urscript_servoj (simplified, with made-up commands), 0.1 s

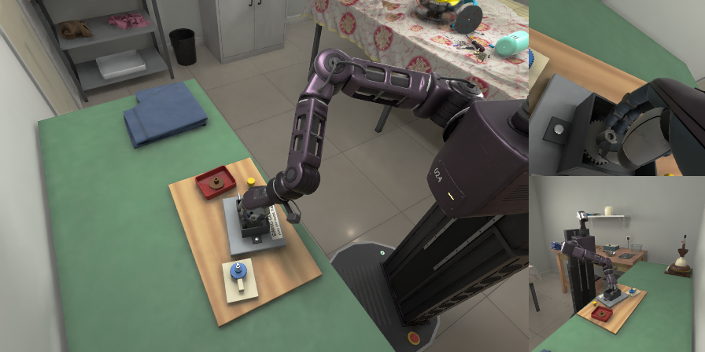R joints 102 19 -121 98 -125 68 -75, 562 -34 71, 4 -3 -100, 98 -19 4, 17, tips 13 24 104, 20 54 105, 5 54 105, -9 35 51, -18 34 46. Torso joints 647. Camera 588 368 738, -8 -63 -77, -100 9 3
servoj([1.7739, 0.3262, -2.1062, 1.7155, -2.1895, 1.1787, -1.3164])
rq_move(202)
set_thumb([0.013, 0.024, 0.104])
set_index([0.020, 0.054, 0.105])
set_middle([0.005, 0.054, 0.105])
set_ring([-0.009, 0.035, 0.051])
set_little([-0.018, 0.034, 0.046])
set_torso([0.647])

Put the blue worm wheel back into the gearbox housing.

servoj([1.8222, 0.3278, -2.0796, 1.7228, -2.1321, 1.1995, -1.3528])
set_thumb([0.013, 0.024, 0.105])
set_ring([-0.009, 0.034, 0.053])
set_little([-0.018, 0.034, 0.047])
